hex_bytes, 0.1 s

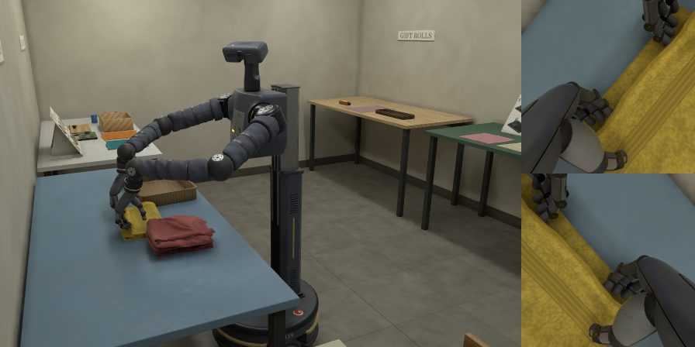R -551 678 1762, 35 93 13, -71 36 -61, 51, tips 15 14 124, 21 79 125, 4 80 125, -13 80 122, -28 82 109. L -483 678 1604, 34 93 14, 93 -35 5, 51, tips 15 -14 125, 21 -80 126, 4 -80 125, -13 -80 122, -27 -82 109. Base. Camera 724, 0 30 96, 100 1 0

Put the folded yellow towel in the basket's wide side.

80080080080080080078880080080080080080080080080080080080080080080080080080080080080077A800800800800800800800800800800800800800800800800800800
